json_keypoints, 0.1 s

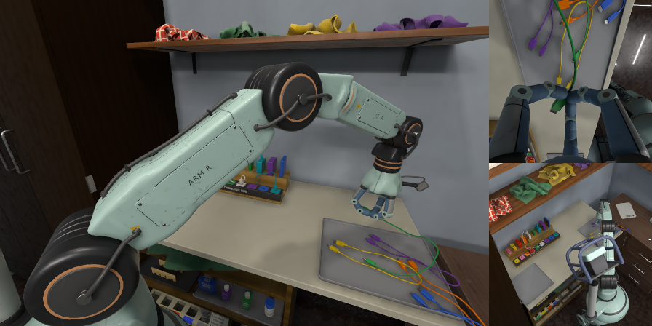R 467 -431 161, -1 1 -100, -89 45 1, 4, tips 0 -14 132, 0 2 133, -12 7 132. Base. Camera -149 -291 551, 85 35 -40, 38 -93 0
{"arm": {"points": [467.5, -432.5, 281.4, 477.0, -436.3, 161.2, 456.0, -425.7, 161.6], "thumb": [0.0, -14.0, 132.5], "index": [-0.1, 1.7, 132.5], "middle": [-11.6, 7.2, 131.6]}, "base": [0.0, 0.0, 0.000]}

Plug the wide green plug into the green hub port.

{"arm": {"points": [469.6, -399.2, 322.8, 477.3, -401.7, 202.7, 459.3, -392.7, 203.0], "thumb": [0.0, -9.9, 130.4], "index": [-4.1, -2.3, 128.4], "middle": [-8.3, 5.0, 129.5]}, "base": [0.0, 0.1, 0.000]}
